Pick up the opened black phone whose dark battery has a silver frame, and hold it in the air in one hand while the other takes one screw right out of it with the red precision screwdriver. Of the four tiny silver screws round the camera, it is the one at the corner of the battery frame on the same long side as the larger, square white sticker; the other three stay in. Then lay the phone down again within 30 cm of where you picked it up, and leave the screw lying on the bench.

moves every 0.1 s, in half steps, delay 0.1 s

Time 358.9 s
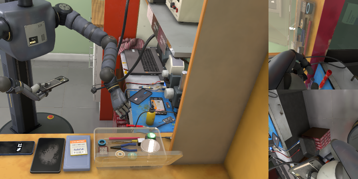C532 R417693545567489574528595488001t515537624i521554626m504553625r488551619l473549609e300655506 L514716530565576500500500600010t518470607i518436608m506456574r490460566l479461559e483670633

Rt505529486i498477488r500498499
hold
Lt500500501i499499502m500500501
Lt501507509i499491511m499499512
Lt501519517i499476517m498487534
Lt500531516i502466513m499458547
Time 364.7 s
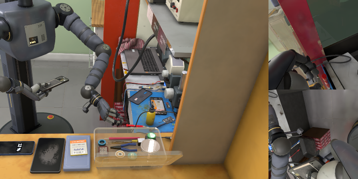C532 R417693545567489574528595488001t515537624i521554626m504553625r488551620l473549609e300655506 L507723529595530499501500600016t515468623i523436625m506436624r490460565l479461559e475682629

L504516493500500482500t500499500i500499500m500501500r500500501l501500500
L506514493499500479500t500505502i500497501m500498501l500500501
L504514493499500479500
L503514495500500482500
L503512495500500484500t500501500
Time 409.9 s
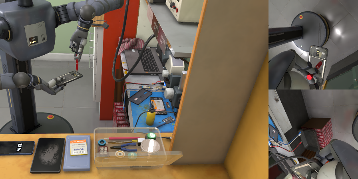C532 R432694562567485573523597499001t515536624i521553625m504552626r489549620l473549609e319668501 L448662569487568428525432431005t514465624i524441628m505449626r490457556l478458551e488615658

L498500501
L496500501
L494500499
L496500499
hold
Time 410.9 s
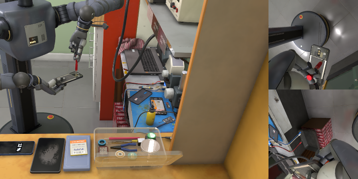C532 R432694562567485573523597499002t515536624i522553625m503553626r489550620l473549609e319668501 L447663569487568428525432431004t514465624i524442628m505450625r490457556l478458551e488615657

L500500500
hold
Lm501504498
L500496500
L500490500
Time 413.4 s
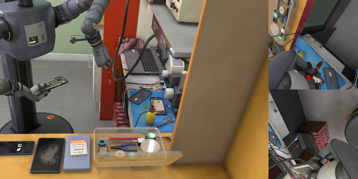C532 R416693544567485573523597499002t515536624i522553625m504552626r489549620l473549609e301655506 L486670568540569560473446580004t514465624i524442628m505450625r490457556l478458551e472598634

L543550486474420473500e515560463
L541554485472426470500e509554465
L538560487473442467500e506552467
L534568488475462461500i499496500m500506497e507558471
L530576489476476455500e503558470
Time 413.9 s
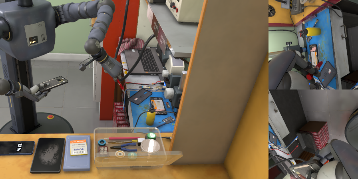C532 R416693544567485573523597499002t515536624i522553625m504552626r489549620l473549609e301655506 L497685564520578560418480553005t514465624i524441628m505448626r490457556l478458551e477615625

L528580488479482452500i499495500e502572467
L528580488480486450500i500494501m501504498e495578462
Rt504529487 L528582488482486450500e487586460
L526574488483490452500e484588465
Re502502500 L523568491486494457500m500506498e484594473
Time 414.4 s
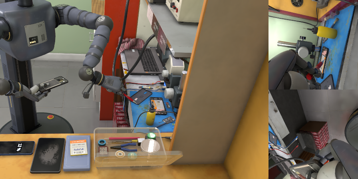C532 R416693544567485573523597499001t515536624i522553625m504552626r489549620l473549609e301655506 L505707560545574551412528538005t514465624i524442628m505448625r490457556l478458551e476635615

L522562495491496463500e483594484
L521556497494498466500m500507497e479588486
L521552499496500468500m501505497e475584485
L519548499498500468500e471578493
L515540500498502475500e473566493
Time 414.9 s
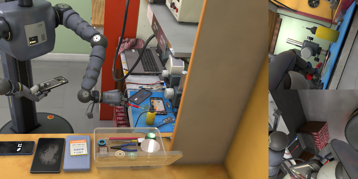C532 R416693544567485573523597499001t515536624i522553625m504552626r489549620l473549609e301655506 L512722559566558547425558533005t514465624i524442628m505449625r490457556l478458551e470659610

L510526500498502483500e480546497
L506514501499500489500e487526501
hold
hold
hold
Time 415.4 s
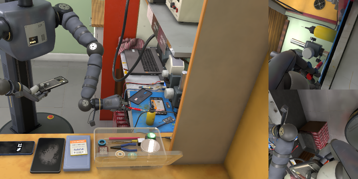C532 R416693544567485573523597499001t515536624i522553625m504552626r489549620l473549609e301655506 L514727559573550547433566533005t514465624i524442628m505448625r490457556l478458551e466670609

Li498501499m500503499
L500502500i499498500
L500506500501500496500e495516505
L500512500500500494500i501494501m501504498e489526503
L502516500498500491500m501505498e484528500
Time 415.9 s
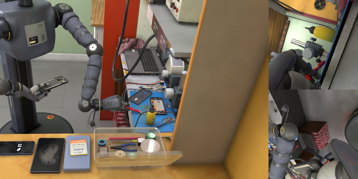C532 R416693544567485573523597499001t515536624i522553625m504552626r489549620l473549609e301655506 L514728558573549547434567533003t514465624i523446627m505448626r490457556l478458551e465672609

L500514500498502491500e485526500
L498514500500502494500e487524501
L500508500m500506497e493518502
L500506500500500498500e495512503
Le498506501
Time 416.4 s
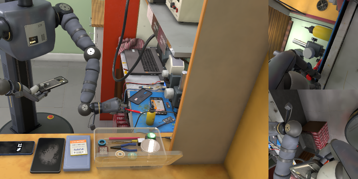C532 R416693544567485573523597499001t515536624i522553625m504552626r489549620l473549609e301655506 L515731558576545546438571532003t514465624i523446627m505448626r490457556l478458551e462678609

hold
Li501493502
hold
hold
hold
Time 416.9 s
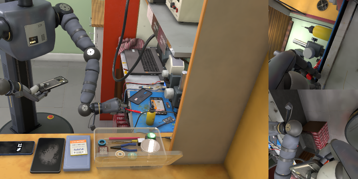C532 R416693544567485573523597499001t515536624i522553625m504552626r489549620l473549609e301655506 L515731558577545546438572533004t514465624i524445627m505447626r490457556l478458551e461679609

hold
hold
Li501495501m500506497
hold
hold
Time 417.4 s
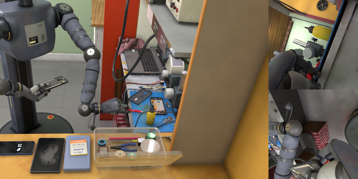C532 R416693544567485573523597499001t515536624i522553625m504552625r489549620l473549609e301655506 L515731558576545546438572533005t514465624i525442628m505448626r490457556l478458551e461679610

Lm500504498
Li499498500m500498500
Li499500500m500498500
hold
Lm501498500
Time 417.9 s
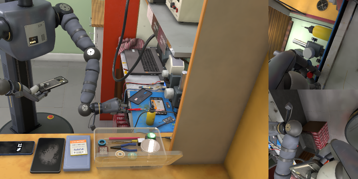C532 R416693544567485573523597499001t515536624i522553625m504552625r489549620l473549609e301655506 L515731558576545546438572533007t514465624i525439628m504448625r490457556l478458551e461679610

hold
Lm501498500
Lm501498500
Lm501498500
Rt505529487i498479489m500496498r501494497 Lm501498500
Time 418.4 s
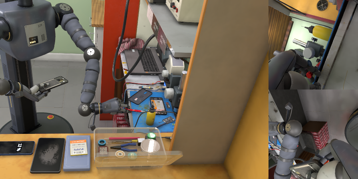C532 R416693544567485573523597499001t515536624i522553625m504552625r489549620l473549609e301655506 L515731558576545546438572533009t514465624i525439628m505444625r490457556l478458551e461679610

Lm501498500
Lm501498500
Lm500498500
Ri499479490r500497498 Lm500498500
Li500501500m500498500
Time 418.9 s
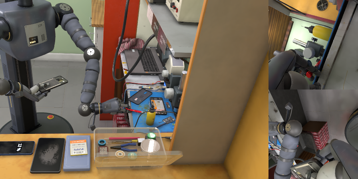C532 R416693544567485573523597499001t516536624i520553625m504552625r489548619l473549609e301655506 L515731558576545546438572532010t514465624i525439628m505441625r490457556l478458551e461679610

Lm500498500
Lm500498500
hold
Lm501498500
Lm501498500
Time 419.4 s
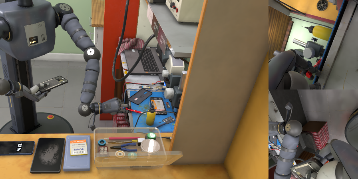C532 R416693544567485573523597499001t516536624i521553625m504552625r489548619l473549609e301655506 L515731558576545546438572533011t514465624i526439628m505438625r490457556l478458551e461679610

hold
Lm501498500
Lm500498500
Lm500491501
Lm499490501
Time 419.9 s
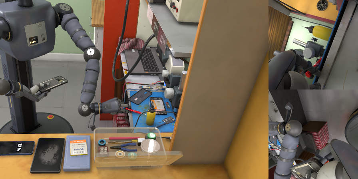C532 R416693544567485573523597499001t516536624i521553625m504552625r489548619l473549609e301655506 L515731558576545546438572532013t514465624i526439628m506435626r490457556l478458551e461679610

Lm499490501
Lm499489501
Lm500489500
Lm500490500
Lm500491499
